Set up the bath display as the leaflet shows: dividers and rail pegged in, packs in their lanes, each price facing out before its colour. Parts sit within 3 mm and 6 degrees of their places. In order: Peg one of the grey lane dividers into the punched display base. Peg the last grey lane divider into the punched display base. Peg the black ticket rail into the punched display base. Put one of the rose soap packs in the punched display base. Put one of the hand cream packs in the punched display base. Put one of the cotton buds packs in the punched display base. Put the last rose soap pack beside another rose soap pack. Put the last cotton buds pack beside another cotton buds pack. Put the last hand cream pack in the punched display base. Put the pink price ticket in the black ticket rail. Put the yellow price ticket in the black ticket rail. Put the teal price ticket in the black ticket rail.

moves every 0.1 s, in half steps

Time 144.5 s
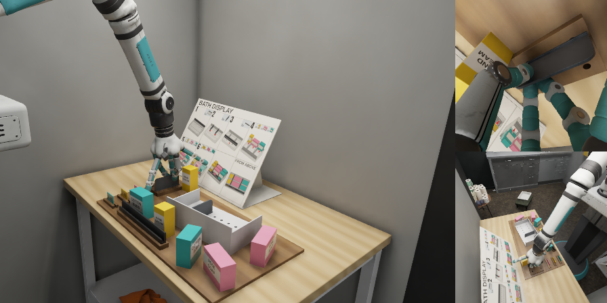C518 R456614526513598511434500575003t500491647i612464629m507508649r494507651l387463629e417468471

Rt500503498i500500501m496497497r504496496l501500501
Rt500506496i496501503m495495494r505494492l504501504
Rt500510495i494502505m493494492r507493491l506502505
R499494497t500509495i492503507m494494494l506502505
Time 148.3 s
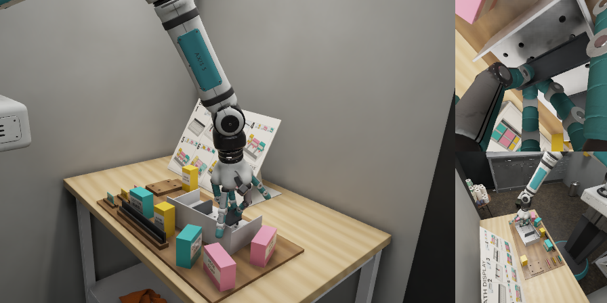C518 R506607457512598513425500566001t500492647i596469643m506507647r494506648l404469642e446460429

R497498501
hold
hold
hold
R496502500500498504500
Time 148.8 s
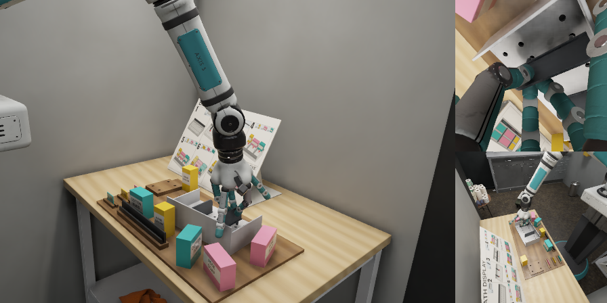C518 R506607457511599513425500566001t500492647i596469643m506507647r494506648l404469642e446460430

R495504502501498507500
R497506501500498504500t500507496m493493495
R500506500
R499506497
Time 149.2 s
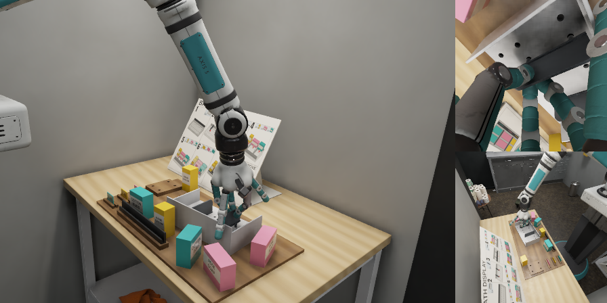C518 R505609458508599513424498565001t500492646i596469643m506507647r494506648l404469642e447462430

R499506497
R498506499
R498508499
R498508499
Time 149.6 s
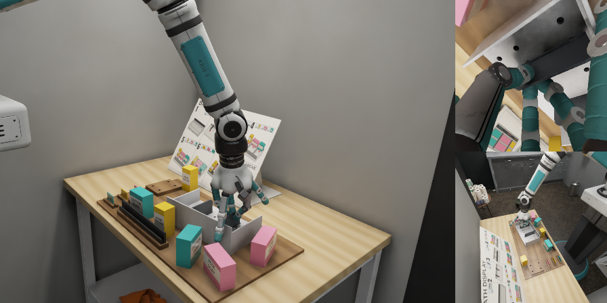C518 R505611457508599513424498565001t500492646i597468642m506507647r494506648l404469642e447464430

R500508500
R500504500
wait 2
Rt500503498i501500500m497496497r504496497
Rt500499500m500499500r500499500
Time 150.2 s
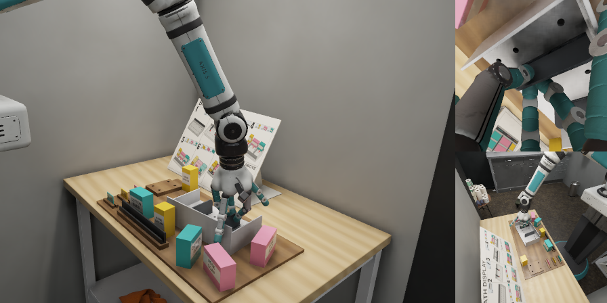C518 R505612458508599513424498565001t500492646i598468641m506507647r494506648l404469642e448464430

Rm500501500r500501500
R498500499m500501500r500501500
Rt500500499i499500501m500501499r500501499
Rt500499499i499500500m501501499r500501499l499500499
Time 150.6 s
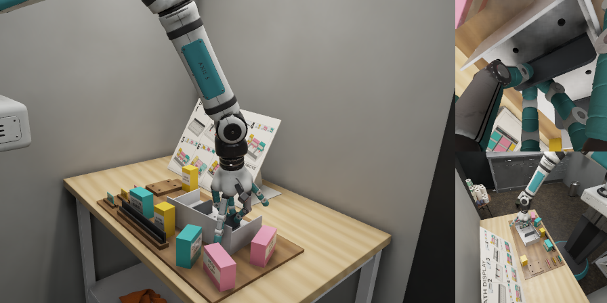C518 R505612458508599513424498565005t500490647i599468641m507508648r492508648l404469642e448465430

Rt500496500i501500500m502503500r498503500
Rt500496500m502503500r498503500
Rt500498500
Ri503499498l498499499
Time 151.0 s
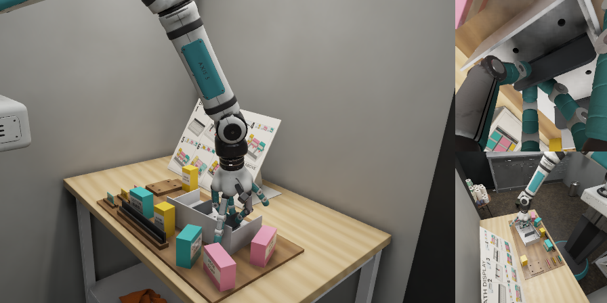C518 R505612458508599513424498565011t500486646i599468641m509511647r491510648l403469641e448465430

R498492499i508497494r500501499l491497494
R496482498i509497493m499500499r501500499l489496491
R498470499i509497492l491497493
R498460499i507497494m499500500r501500500l493498494
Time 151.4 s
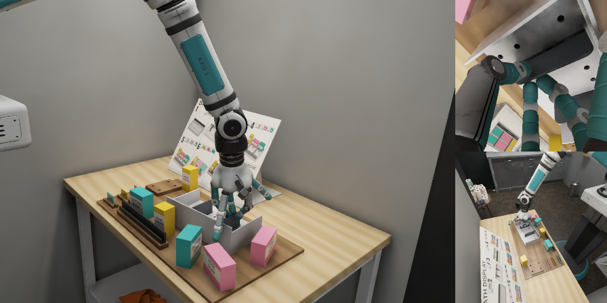C518 R505609458508599513424498565011t500487646i606466635m508511646r491511647l393465635e447462430

R499466497i507497494l494498495
R499482497i506498494
Ri503499497
hold
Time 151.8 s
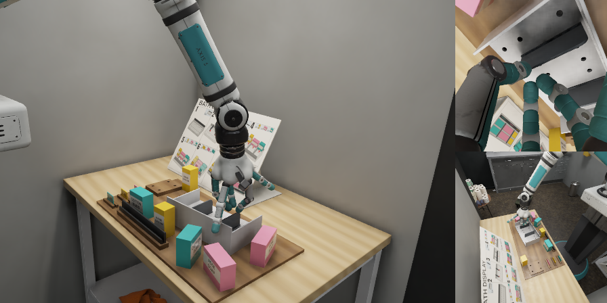C518 R505605458508599513424498565011t500487646i612464630m508511647r492511647l387463629e445459429

R498498499i501500499
R488484503500502500500t500496501m502503500r498503500
R471460510499504502500t500493501m504506500r496506500
R449448520498508504500t500490500m506508500r494508500
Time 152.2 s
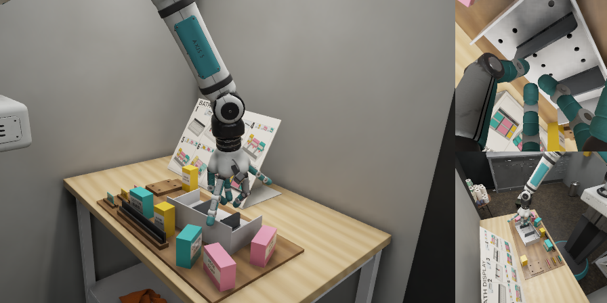C518 R502599459508599512425497566019t500482647i613464629m510514647r490514647l387463629e443456429

R428454530496512503500t500489500m507509500r493509500
R413466534496514505500t500489500m507510500r493510500
R407474538495516506500t500489500m507510500r493510500
R407480538495516506500t500489500m507510500r493510500
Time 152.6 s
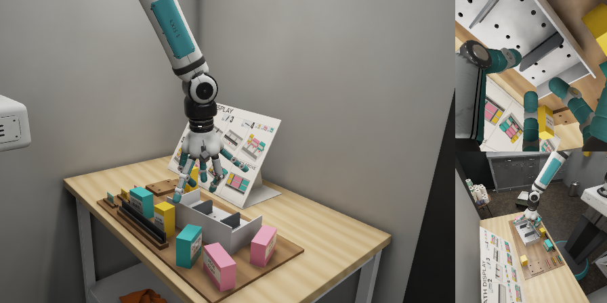C518 R483593467506599508433498574046t500468647i613464629m518525647r482525647l387463629e432446434

R407484538495516506500t500489500m507510500r493510500
R405488537496516505500t500489500m507510500r493510500
R405492537496516505500
R405494537496516505500m503504500
